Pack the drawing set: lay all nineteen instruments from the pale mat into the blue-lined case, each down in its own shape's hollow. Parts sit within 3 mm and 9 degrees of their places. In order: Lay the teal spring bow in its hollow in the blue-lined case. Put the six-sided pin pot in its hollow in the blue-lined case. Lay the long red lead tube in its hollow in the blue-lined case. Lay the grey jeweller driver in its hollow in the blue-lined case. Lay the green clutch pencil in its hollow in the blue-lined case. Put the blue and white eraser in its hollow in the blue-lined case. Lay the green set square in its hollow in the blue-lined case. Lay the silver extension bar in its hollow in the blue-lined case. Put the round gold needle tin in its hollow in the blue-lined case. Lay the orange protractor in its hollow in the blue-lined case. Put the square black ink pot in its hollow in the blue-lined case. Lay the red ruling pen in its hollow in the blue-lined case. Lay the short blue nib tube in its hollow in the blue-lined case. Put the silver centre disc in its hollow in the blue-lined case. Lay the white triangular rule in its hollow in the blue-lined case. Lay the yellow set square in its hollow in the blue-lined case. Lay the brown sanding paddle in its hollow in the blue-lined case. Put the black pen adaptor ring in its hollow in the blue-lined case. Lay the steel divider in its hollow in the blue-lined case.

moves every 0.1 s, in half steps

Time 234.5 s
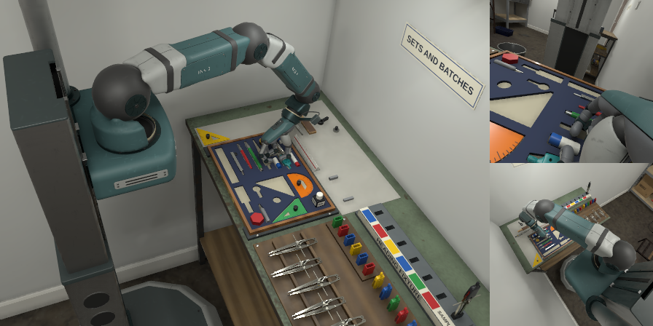C544 R531763522510593464403500474009t518530605i518563607m506544563e506653510

R504464502500502498500t499499501m500499512
R515464510496516484500t499501500i500498500m500499511
R531476523494532466500t500504499i500496499m500500506
R542488534495544454500t501507497i501494497m500500497
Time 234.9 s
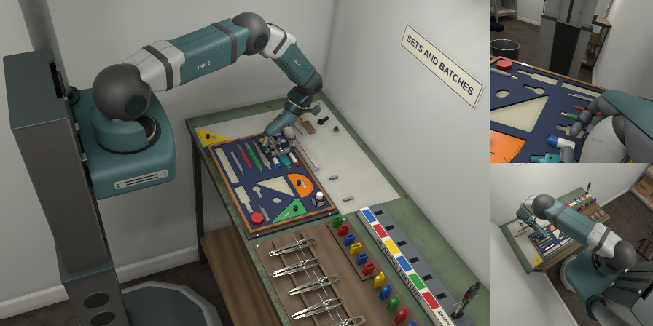C544 R535757524517590460402512486007t517530606i518561607m506543572e506646510

R548496539497554450500t500500501i499502501m500500502
R555498540499562450500m500500502
R557498542503568449500i499504502
R557500542507570453500t500499500m500501502
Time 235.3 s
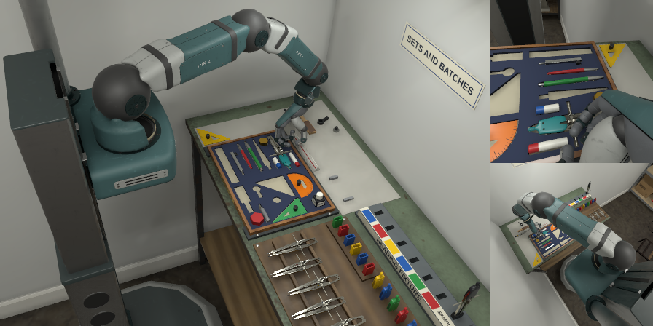C544 R547756533528581448416547528007t517531607i518563608m506543573e506645510

R557500540511572455500
R556500538516574458500
R556498538518574462500
R556498538522574465500
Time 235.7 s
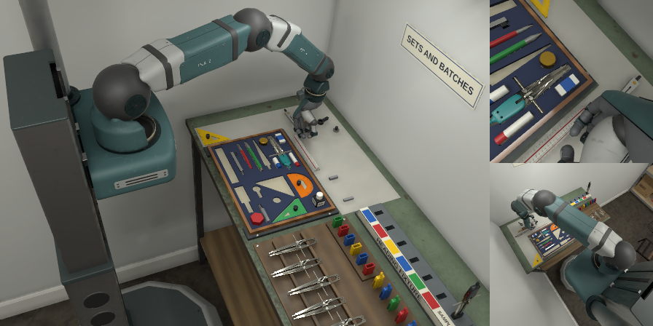C544 R558755542522579442462561569008t518531606i518563608m506544574e507644508

R555500540527574469500
R555500540531576473500
R554498539534574476500
R554498539538572478500
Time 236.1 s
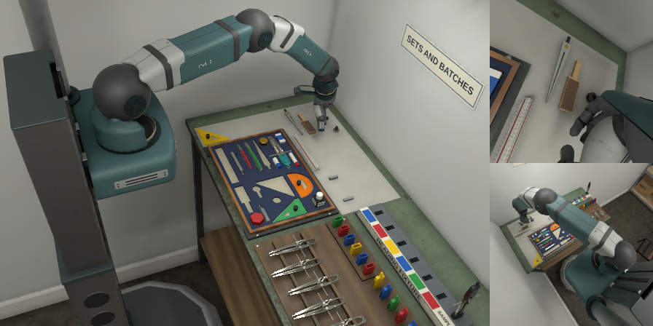C544 R569756551508587452518546587008t518531606i518563608m506544575e508643507

R552500539542570481500
R548502537543566485500
R544504534543558487500
R539508528539550490500
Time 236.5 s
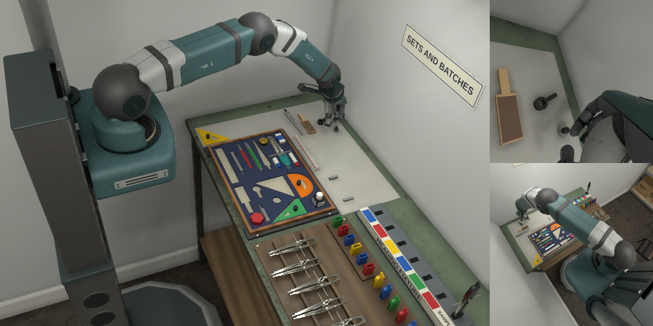C544 R580756561500598480563516576008t518531606i518563608m506544575e509645505

R530516521535540492500
R522526514524526495500
R511530507512512499500
R504520504506504497500
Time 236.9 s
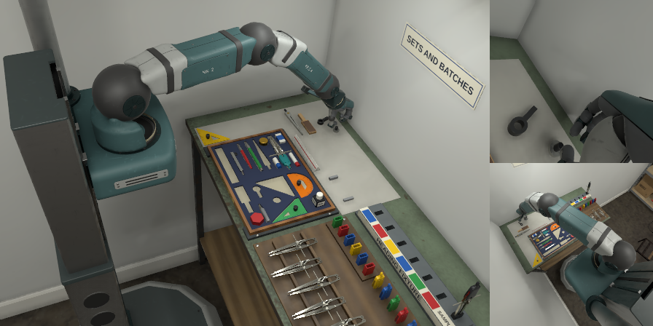C544 R585761565500600498578501562008t518531606i518563608m506544575e510651505

hold
R500500498500500500500
R500500498
hold
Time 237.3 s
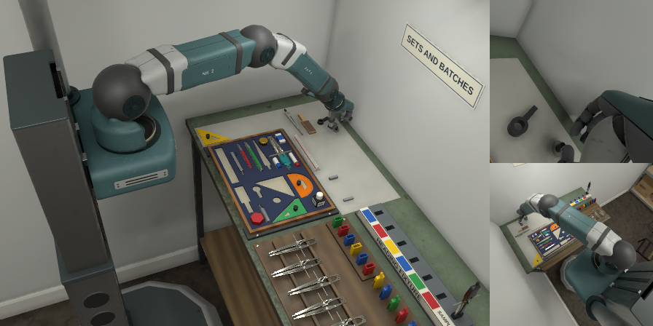C544 R585761565501600499579500562008t518531606i518563608m506544575e510652505

hold
hold
R498504500
R496508498
R496514498
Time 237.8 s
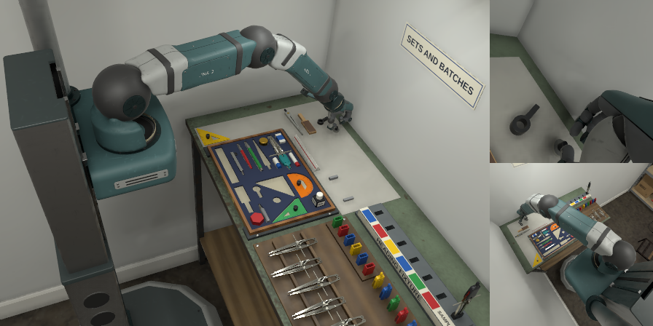C544 R584762565501600499579500562008t518531606i518563608m506544575e510652505

R498516500
R500514500
R500510500
R500506500
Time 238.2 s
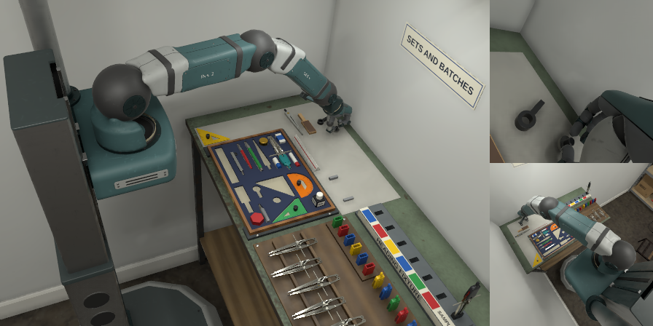C544 R584765565501600499578500562008t518531606i518563608m506544575e510655505

hold
hold
Rt500505500i501495500
hold
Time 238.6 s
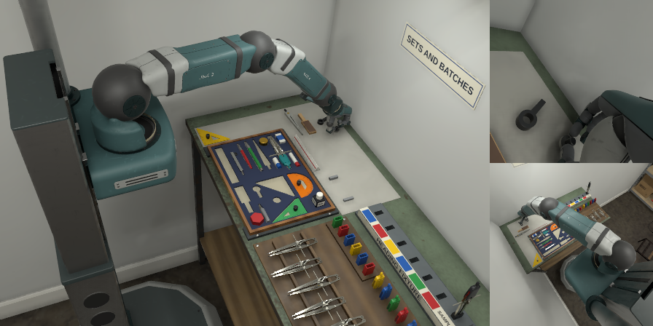C544 R584766565501600499578500562004t518533606i518561608m506544575e510656505

Ri501495500
Ri500495500
Ri500495500
Rt500498499i500499499m500500499
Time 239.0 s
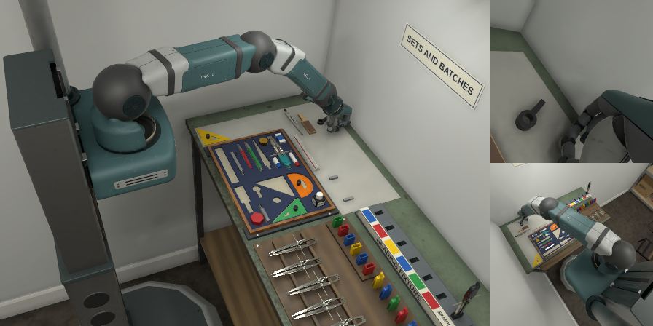C544 R584766565501600499578500562000t517535607i518556609m507544575e510656505

Rt501501498i501498497m500500497
Rt501502498
R500498500t500504499i500497499m500500497
R500486498m500500497
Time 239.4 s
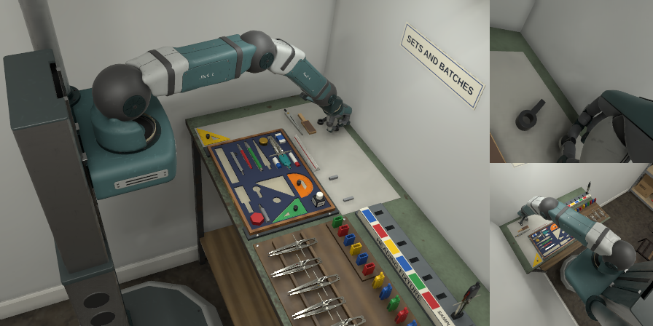C544 R584765565501600499578500562000t518535605i519556607m507544571e510656505

R498470496i500496499m500500497
R490460485t501504499m500500497
R479460470498498498500i501496498m500500497
R467466451m500500497
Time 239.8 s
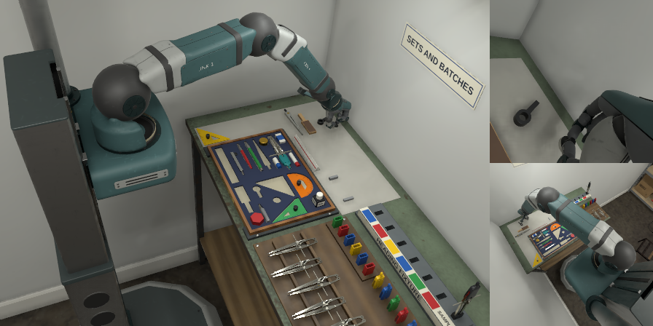C544 R581758560502600498578500563000t518535606i519556608m507544567e510644504

R457476436498498498500m500500497
R448488425496498496500
R443496418496498496500m500500497
R443498416494498497500
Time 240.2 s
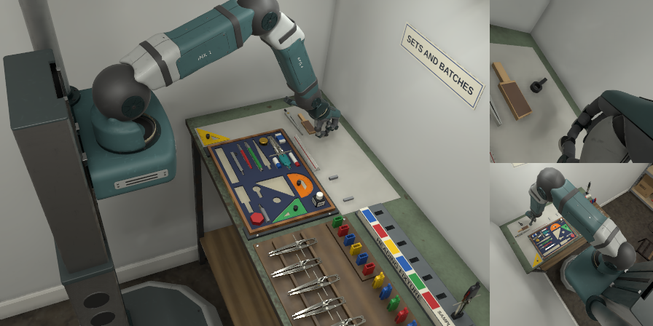C544 R570755544506600496577499563000t518535606i519556608m507544564e510628500

R443500416
R443502414494500499500
R443502414494500497500
R445500415496502496500
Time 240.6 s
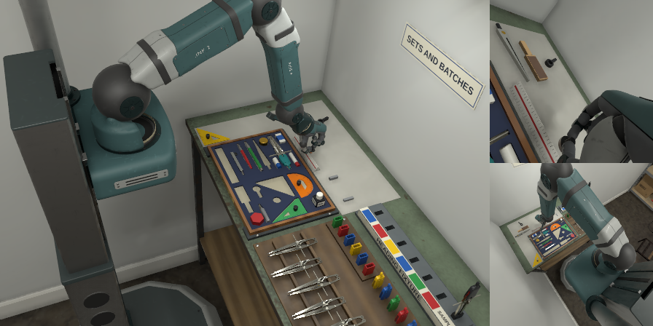C544 R557755525508599492577499564000t518535606i519556608m507544563e510619495

R445500415496502498500
R443502414494502499500
R443500414494502497500
R445500415494504497500
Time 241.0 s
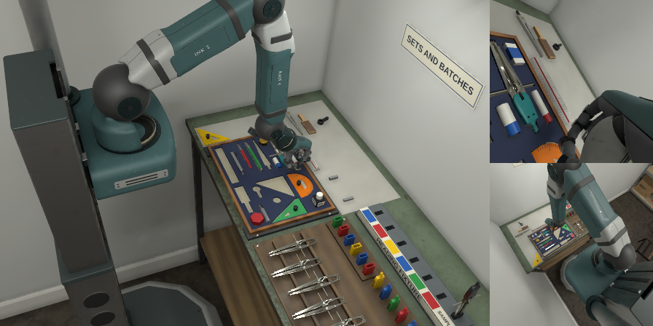C544 R545755507511599488578499562000t518535606i519556608m507544563e511615489

R445500415494506499500
R449502421496506498500
R454502428496506498500
R461508438496506498500
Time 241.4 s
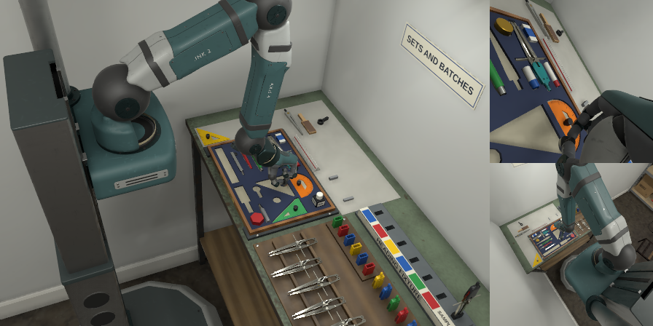C544 R534755490512598484581500558000t518535606i519556608m507544563e514615482

R468516447496506498500
R478524464
R490528481
R497520492498500500500
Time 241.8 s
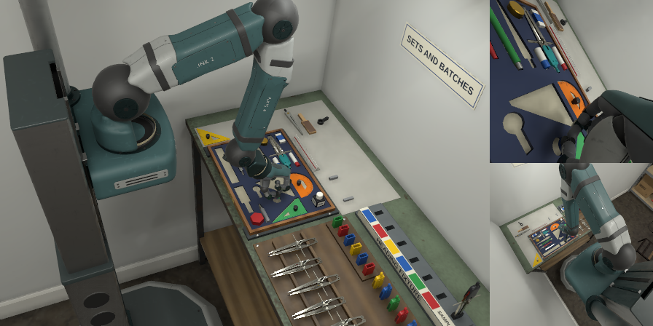C544 R531760484512598482583500556000t518535606i519556608m507544563e518620479

hold
hold
hold
R500502500502502500500
R500506500502504502500
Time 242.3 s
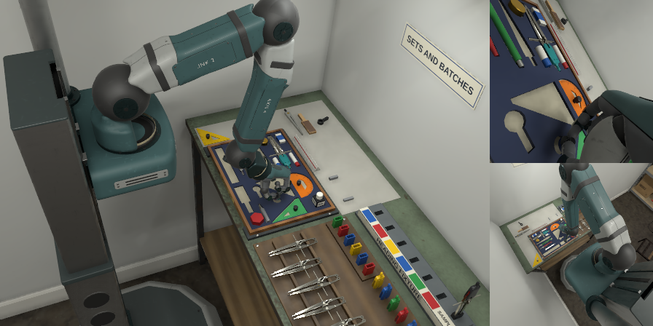C544 R531761484512598483583500556000t518535606i519556608m507544563e518622479

R500510500
R500512500
R502512500
R502510498t500503499m500501500
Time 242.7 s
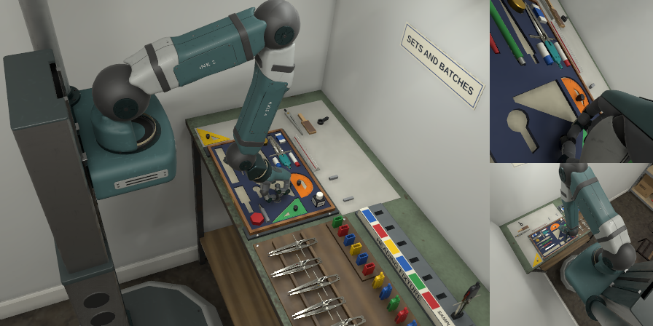C544 R531763484511598483583500555000t518536606i519556608m507544563e519624479

R500506496t500501500i500499500m500501500
Rt500499500i500501500m500499500
Rt500497500i500503500m500499500
Rt500495501i500504500
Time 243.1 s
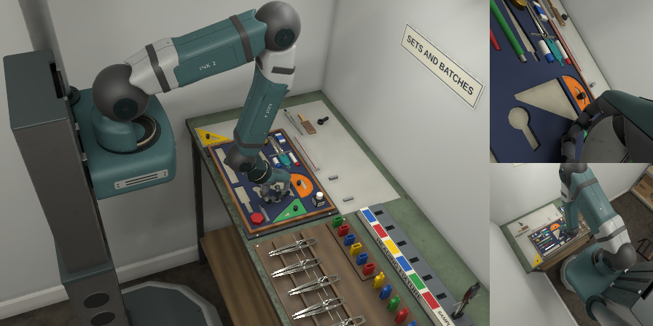C544 R531764483511598483583500555002t518534606i519557608m507544563e519625479

Rt500496500
Rt500499500
Rt500501499i499502500
hold
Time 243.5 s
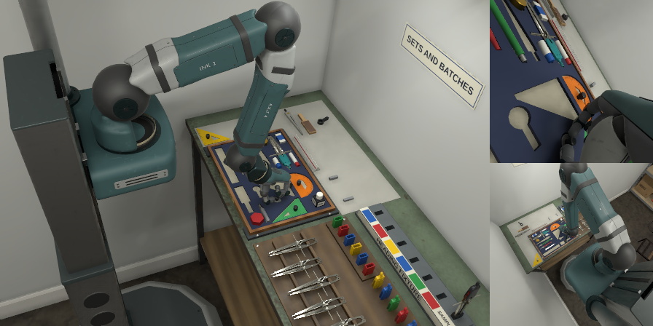C544 R531764483511598483583500555006t518531606i519560608m507544563e519625479

hold
R500482500i500501500m500500503
R502466504t499494501i499507500m500500506
R510458517502498500500t498484504i497518502m500500506
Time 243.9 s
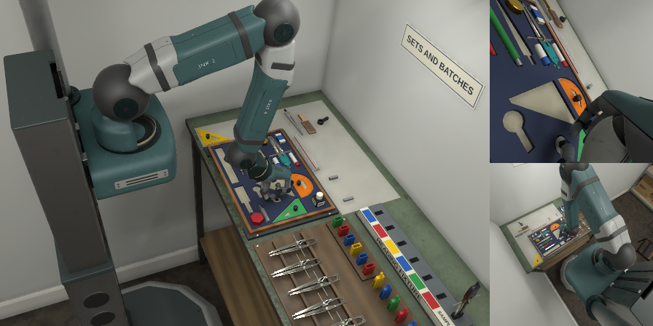C544 R531760484511598483583500555008t518531606i518563608m507544566e518621479

R520460534504496500500t497482511i497525515m500500506
R532470555506496501500t498480516i498522517m500500506
R542482574506494503500t500485513
R547492584508494503500i501504503
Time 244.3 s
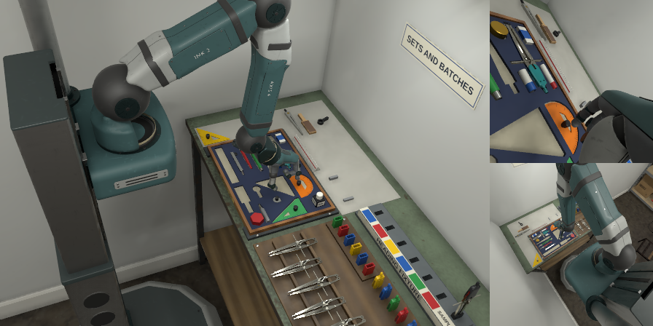C544 R537754495511599487582499558045t515507622i515591625m507544573e513613483

R547498588508496501500
R548500589510498503500t501498501
R546500592508498503500t501498500
R548500591508498503500t499498500
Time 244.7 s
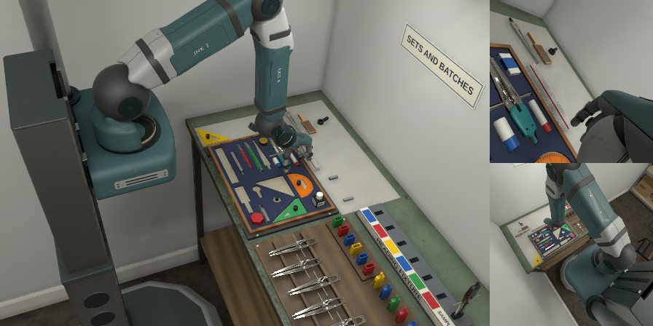C544 R548753514509599493580497560050t517503624i515592625m507544574e510615491

R547500588508500503500
R543500582508500503500
R538500576508500501500
R535500565508502501500
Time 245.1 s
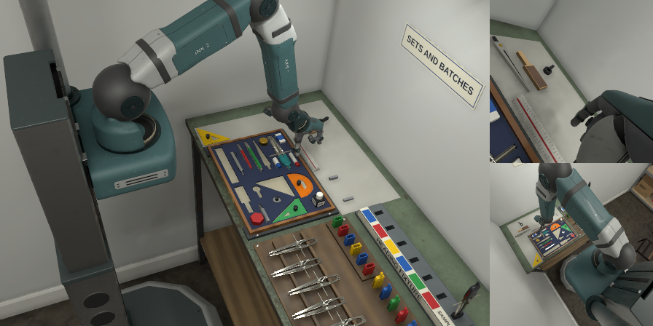C544 R557754532506600499580496560051t516502624i515592625m507544574e509619497

R528504553506502501500
R520514538
R510522523502500500500
R503514510
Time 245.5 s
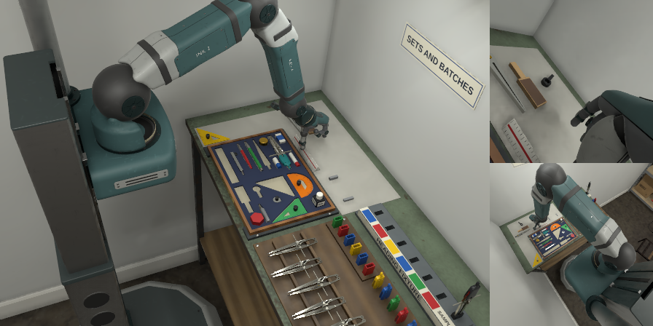C544 R562756541505600501581495559051t516502624i515592625m507544574e509625500

R500504502
R500500500
hold
hold
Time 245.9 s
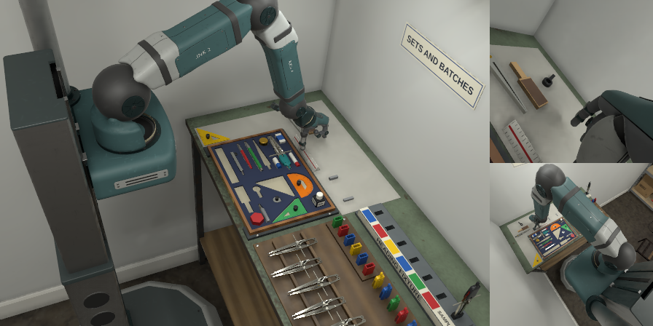C544 R562757542505600502581495559051t516502624i515592625m507544574e509625500

R498506498
R496514496
R498518498
R500518500
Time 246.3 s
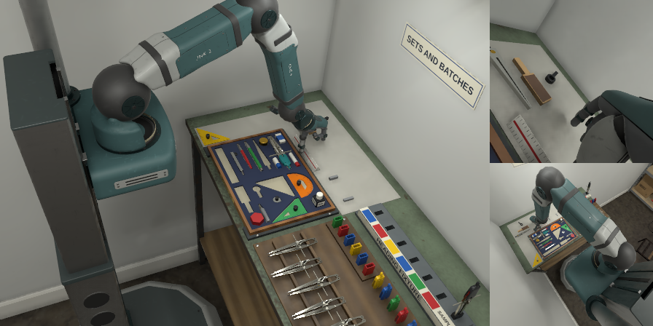C544 R561760541505600502581495559051t516502624i515592625m507544574e509627501

R500514500
R500512500
R506508501
R513508505
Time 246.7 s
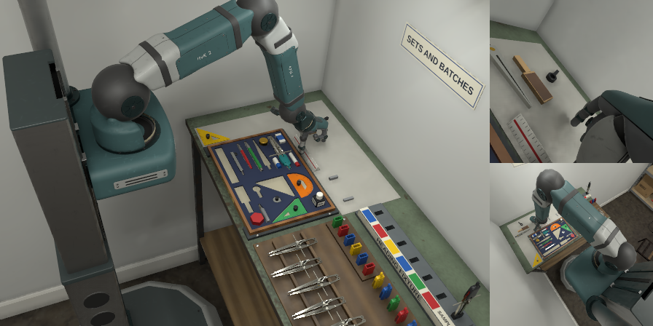C544 R562761542505600501581495559054t516499624i515592625m507544574e510629501

R517508506t499502501
R519504506
R519498506t500501500
R517498504
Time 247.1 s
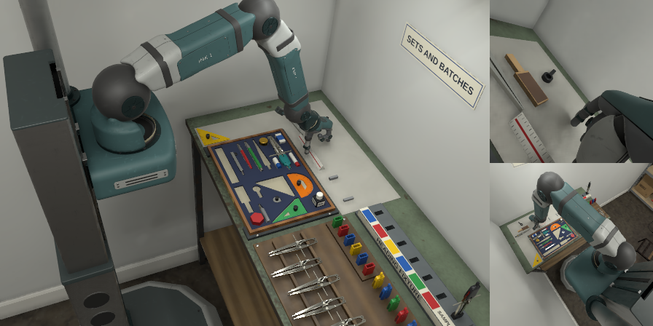C544 R566762543505600501581495559051t515502625i515592625m507544574e510632501

R517500506
R513500505500500500500
R506494501
R498490498
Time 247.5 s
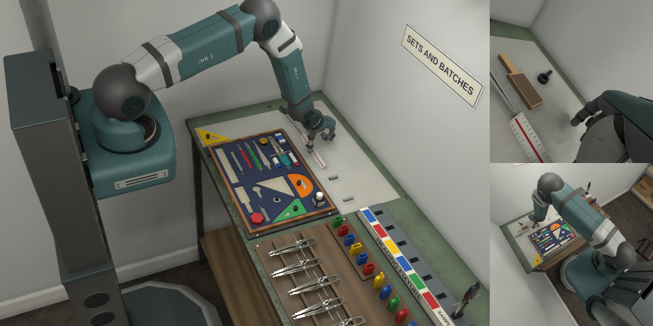C544 R568761544505600501581495559051t515502624i515592625m507544574e511632500

R496482498
R498478500
R500484500
hold
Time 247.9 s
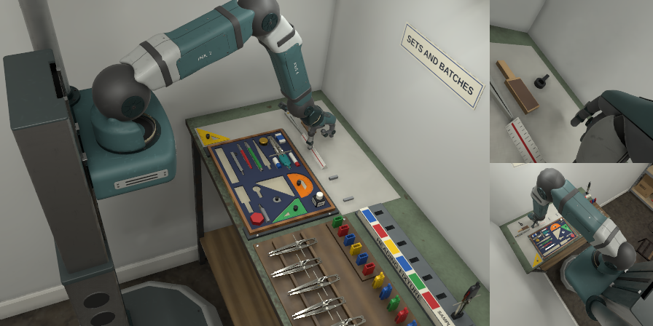C544 R568758544505600501581495559051t515502624i515592625m507544574e510629500

hold
hold
R498496496502506504500
R493494493505512508500t500502499i499496497
R489496487507518513500t501509493i500487483
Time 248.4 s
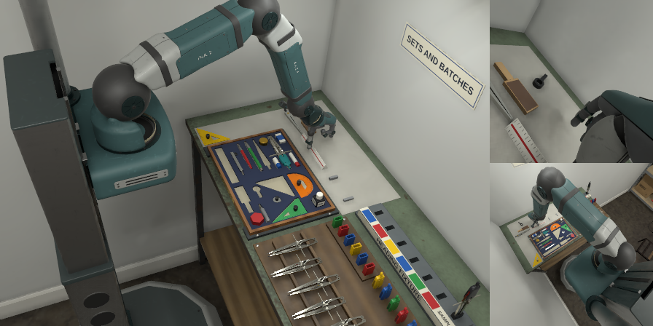C544 R567757543503600503583496555050t515502624i515590624m507544574e510628500

R486498483508522517500t501513484i501487483
R486502481508524517500t500510484i501491487
R488510481508524517500t500509489i501492497
R491520487505518512500t501509496i501495500
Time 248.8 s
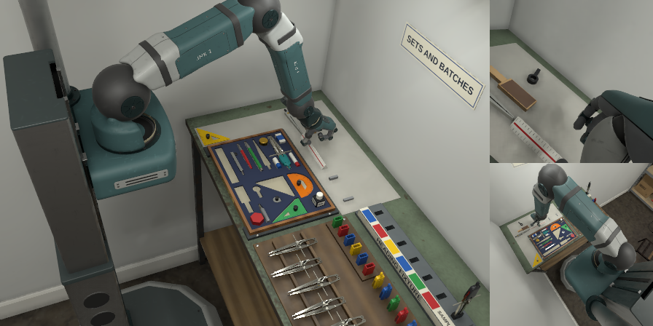C544 R564758540491599510592505540028t516517608i516575608m507544574e510626498

R493526493503510508500t500504499i500495500
R498518496t500503499
R500506498500502500500i500499500
Rt500502500
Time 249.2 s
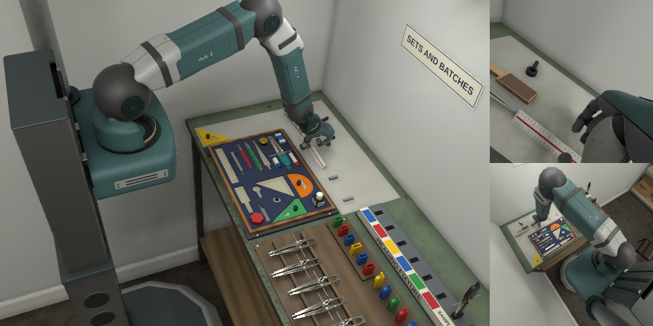C544 R563762539488599511593507535020t516522606i517570608m507544574e511629498

Rt500499500i500499500
R500500500500500500500t500501500i500500499
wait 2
R500508498502502500500
R500516498i500500501
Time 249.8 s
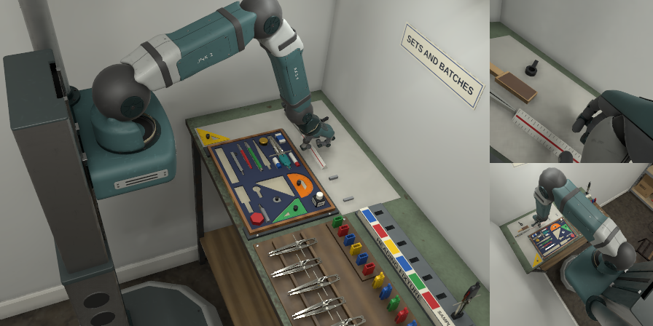C544 R562763538488599512594507534018t516524606i517570607m507544574e511629498

R500522500
R500524500500502500500
R498524498
R500522500500500500500
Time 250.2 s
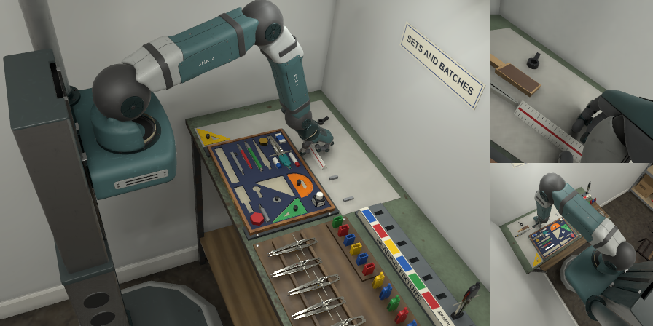C544 R563768539488598513594507534018t516524606i517570607m507544574e512634499

R500520500
R498522498
Rt501505500i500497502
hold
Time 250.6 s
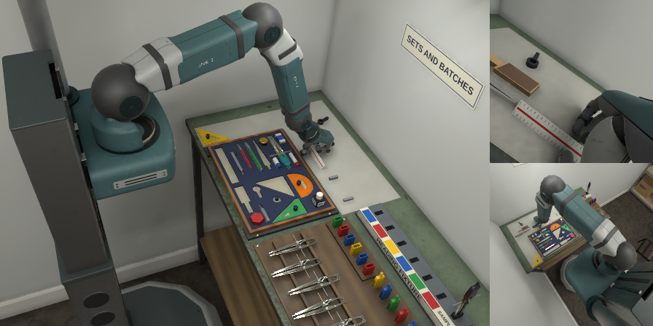C544 R563768539490599513594505534015t517526606i518567605m507544574e513636499

hold
R492520499t500498501i500498503
Ri500498502
Ri500498502
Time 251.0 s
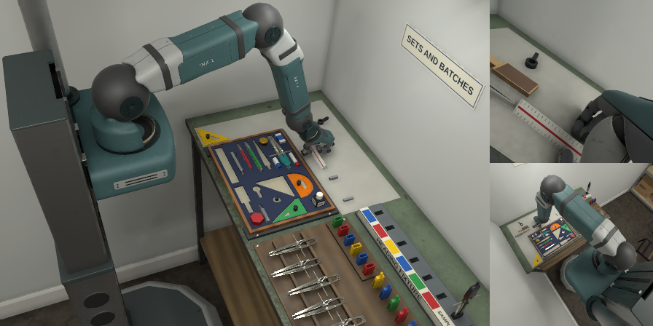C544 R564768539490599513594505534014t517525606i518565605m507544574e513636499

Ri500497502
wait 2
Ri500498503
hold
Ri500498503
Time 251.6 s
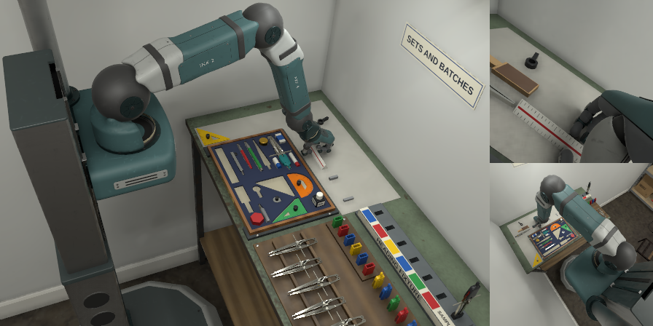C544 R564768539490599513594505534012t517525606i519560606m507544574e513636499

Ri500498503
Ri500498503
Ri500498502
Ri500498502
Rt500501500i499501501
Rt500504500i500499501m500500498
Rt500505499i500498500m500500497
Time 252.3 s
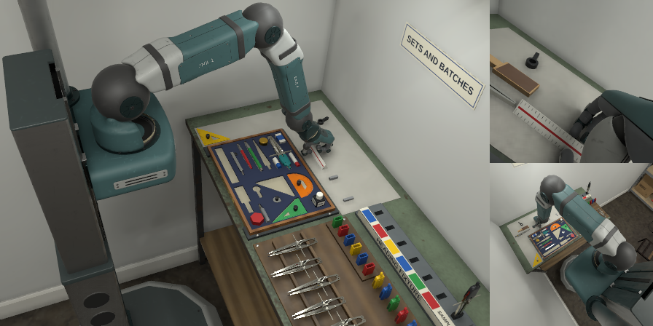C544 R564768539489599513594506534010t517527606i519560606m507544573e513636499

Rm500500497
R494516499m500500497
R494510499m500500497
R494504499
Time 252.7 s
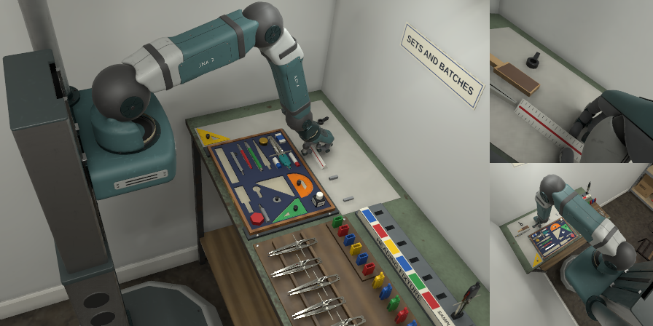C544 R563768539489599513594507534010t517528606i518561606m507545570e513635499

R494498499m500500497
R496492498m500500497
R498486500m500500497
R500478500t500500499i500497499m500500497
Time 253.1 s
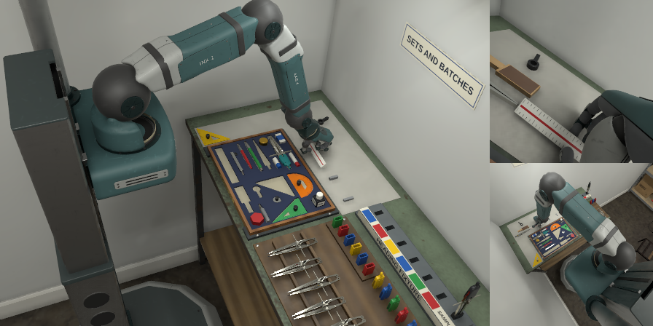C544 R562766539488598513594507534009t517529606i518560607m507545566e512633499

R500468500t500498500i500499500
R500472500m500499500
R500486500t500501500i500498500m500499502
Rt500503500
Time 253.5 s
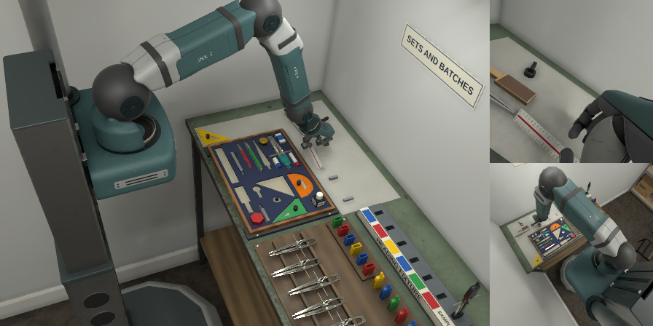C544 R563761539488598513594507534008t517528606i518558607m507544566e511628498

Rt500504500i500497501m499500509
Rt500505500i500496501
Rt501505500i501496500
Rt501505500i501495499
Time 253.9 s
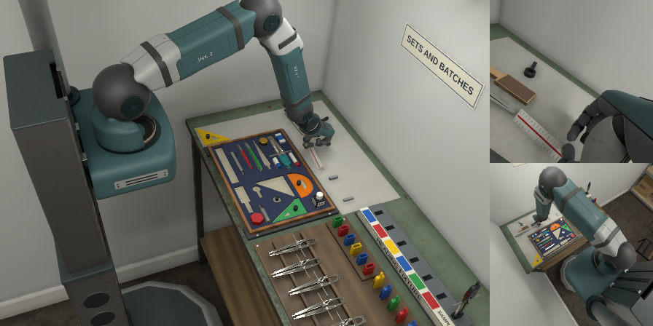C544 R563761539488598513594507534000t517534606i519554608m506544574e511628498

Rt500504500
Rt500504500i500497500
Rt500491500i498516500
Rt499487500
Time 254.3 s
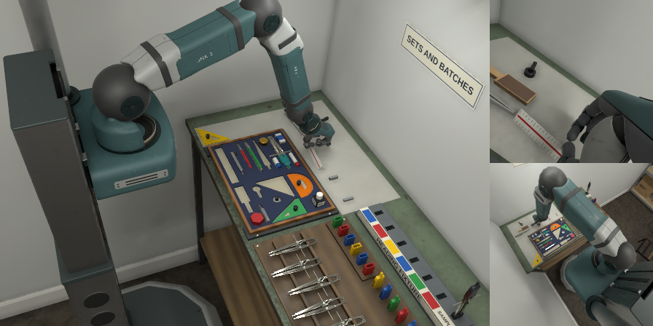C544 R563761539488598513594507534005t518532606i518559608m506544575e511628498

Rt499489500i498516500
Ri499507500
Rt500498500
hold
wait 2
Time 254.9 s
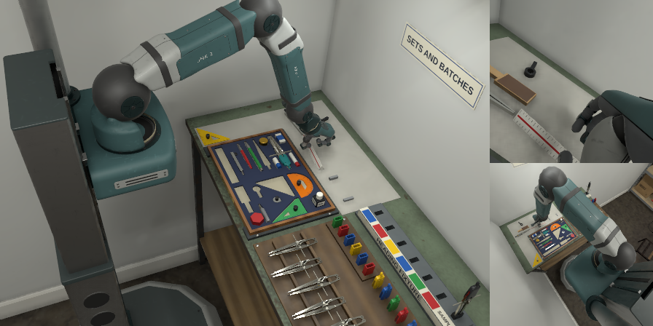C544 R563761539488598513594507534018t517524606i517570608m506544575e511629498

R498502502504504502500
R494502505506508501500
R493502507508510501500
R493500507508510503500
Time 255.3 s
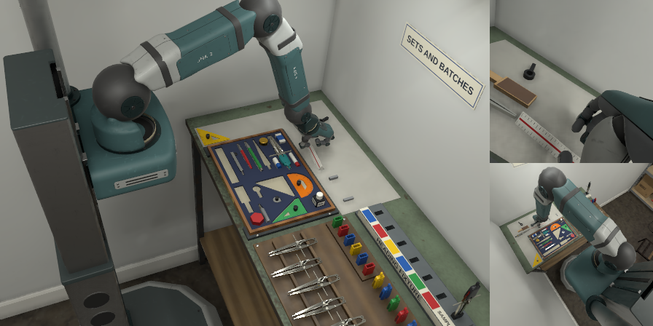C544 R562762540488598517595507529018t517524606i517570608m506544575e511629499

R493502507508510503500
R495502507508510501500
hold
hold
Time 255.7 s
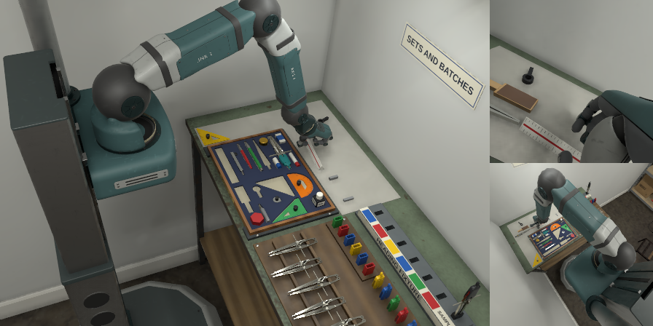C544 R561762541488597523597507524018t517524606i517570608m506544575e511629499

hold
R502506500
R502512502
R500520502
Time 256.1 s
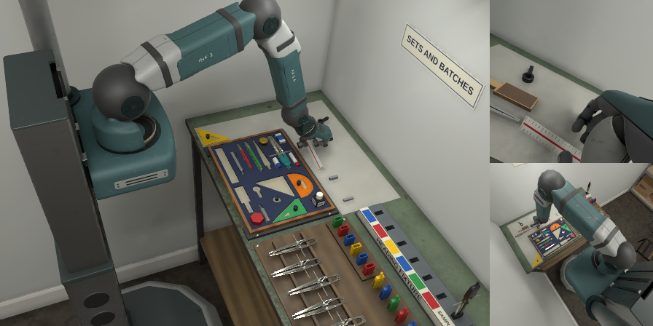C544 R561764541488597523597507524018t517524606i517570608m506544575e511631500

R500524500
R500526500
R500524500
R500520498
